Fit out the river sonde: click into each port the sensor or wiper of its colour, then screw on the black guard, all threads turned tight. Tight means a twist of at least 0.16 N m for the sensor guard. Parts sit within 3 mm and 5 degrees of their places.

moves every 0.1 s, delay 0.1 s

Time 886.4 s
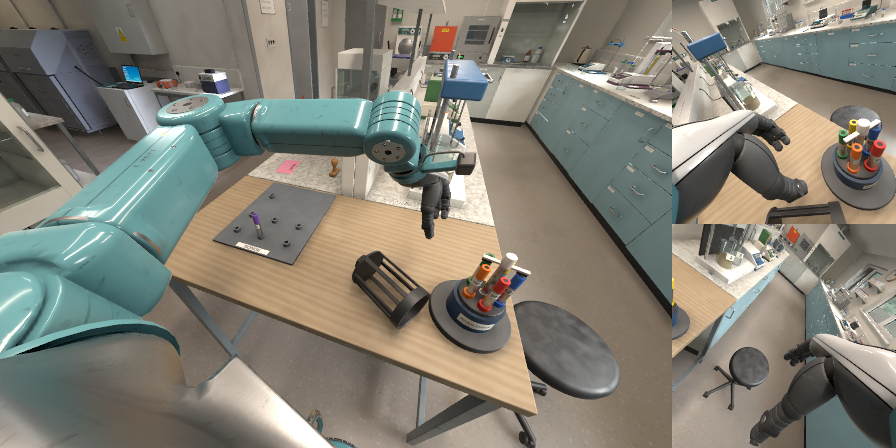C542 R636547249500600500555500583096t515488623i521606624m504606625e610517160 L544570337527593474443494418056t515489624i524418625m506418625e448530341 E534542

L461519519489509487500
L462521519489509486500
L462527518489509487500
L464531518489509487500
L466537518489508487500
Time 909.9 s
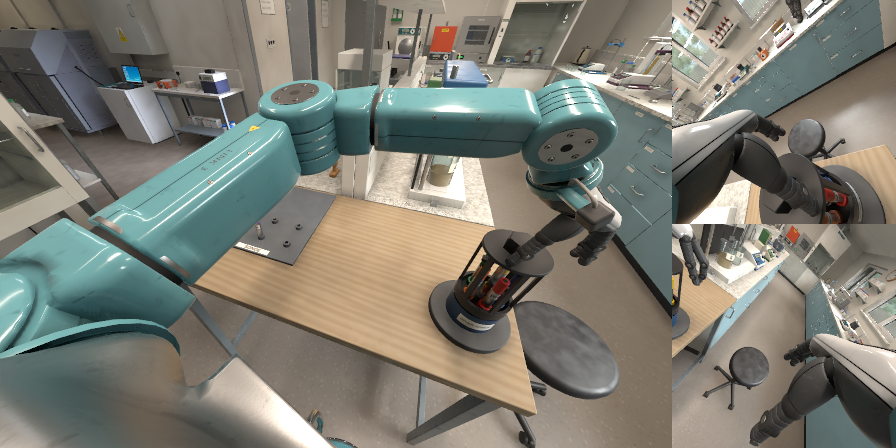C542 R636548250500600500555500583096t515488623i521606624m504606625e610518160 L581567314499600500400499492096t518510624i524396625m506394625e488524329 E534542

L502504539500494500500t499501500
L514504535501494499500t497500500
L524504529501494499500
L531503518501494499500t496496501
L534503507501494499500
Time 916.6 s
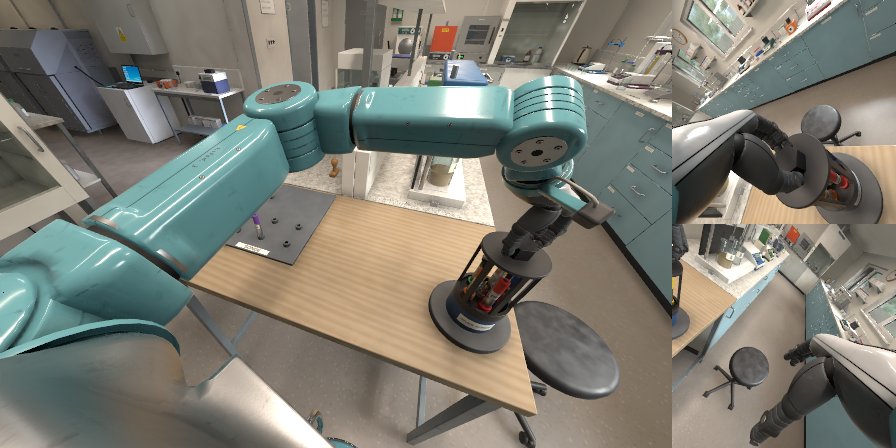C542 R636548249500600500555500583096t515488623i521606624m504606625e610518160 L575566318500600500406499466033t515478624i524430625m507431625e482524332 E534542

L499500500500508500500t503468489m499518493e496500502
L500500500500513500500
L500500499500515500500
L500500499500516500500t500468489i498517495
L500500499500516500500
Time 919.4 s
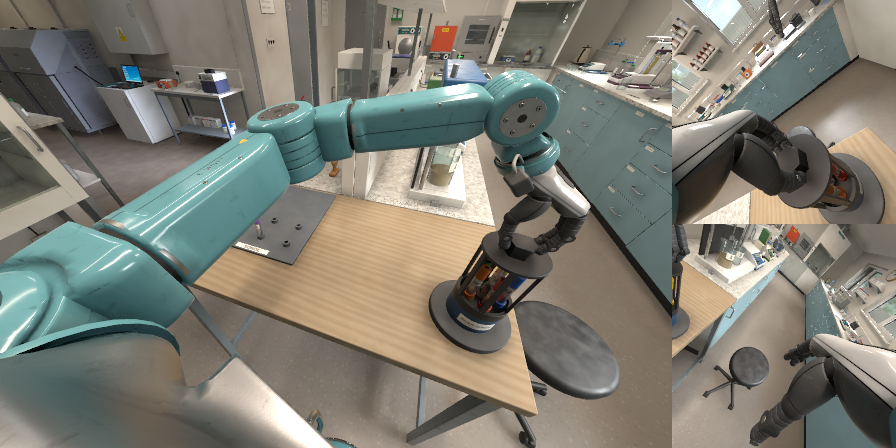C542 R636547249500600500555500583096t515488623i521606624m504606625e610517160 L575563318500600500401500516036t519480624i523428625m505430626e481529333 E534542

L497468498500494500500t499505500i500495500m500493500
L493464497500488500500t498508500i500489500m500488499
L487469495500484500500t498512500i500485500m501484499
L482477493500483500500t498515500i501483500m501483500e483476501
L477484492500482500500t498517500i501483500m501483500
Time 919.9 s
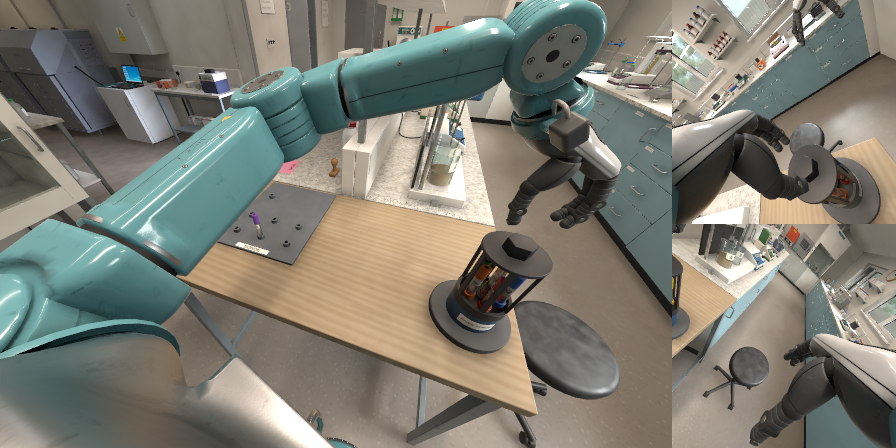C542 R636547249500600500555500583096t515488623i521606624m504606625e610517160 L570548316500600500400500495065t516493625i523412626m506413626e478519333 E534542

L474488490500483500500t499517499i500487500m500483500
L475491490500486500500t500514498i500490499m500486499
L478493491500489501500i500493498
L487496495499494501500i500496499m500496500
L495498498
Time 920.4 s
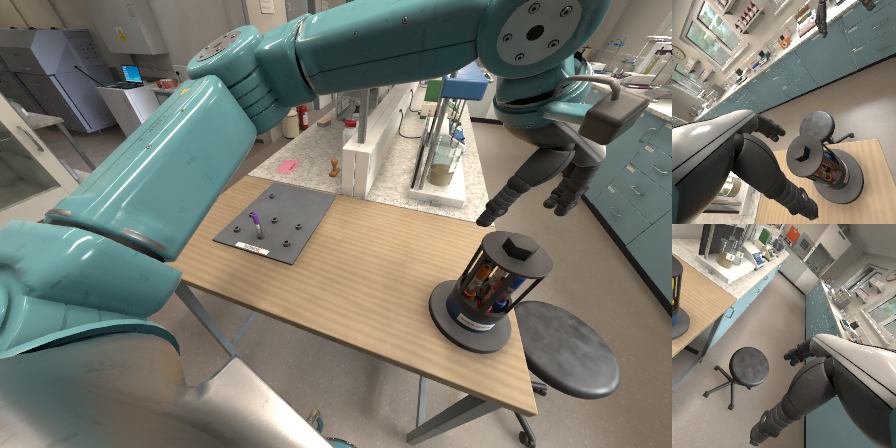C542 R636547249500600500555500583096t515488623i521606624m504606625e610517160 L559543312500600500404500473096t516512623i524395624m506394625e470512334 E534542

hold
hold
hold
hold
hold
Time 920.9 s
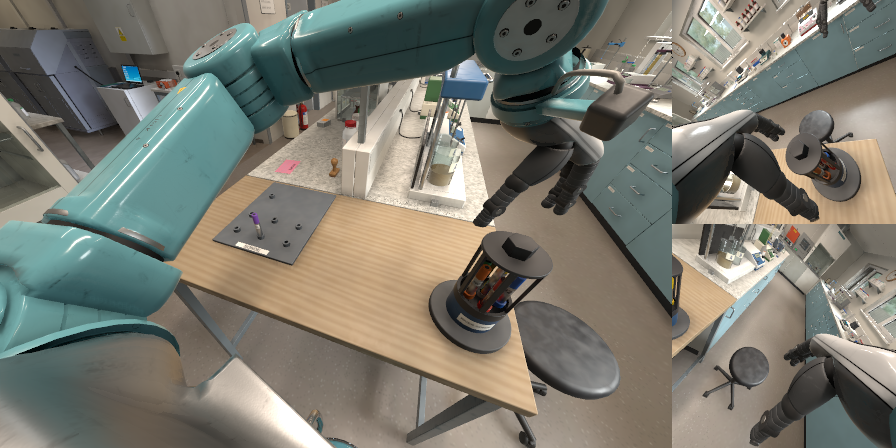C542 R636547249500600500555500583096t515488623i521606624m504606625e610517160 L558543312500600500404500473096t516512623i524394624m506393625e469512334 E534542

hold
hold
hold
hold
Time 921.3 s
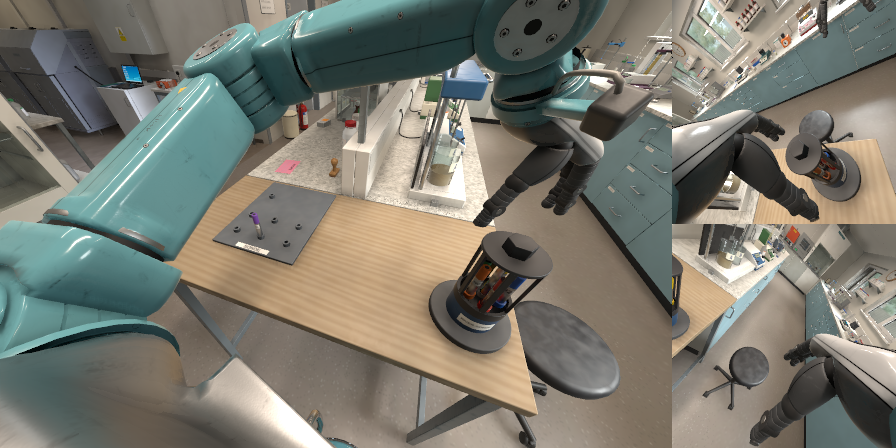C542 R636547249500600500555500583096t515488623i521606624m504606625e610517160 L558543312500600500404500473096t516512623i524394624m506393625e469512334 E534542

hold
hold
hold
hold
hold
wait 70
done
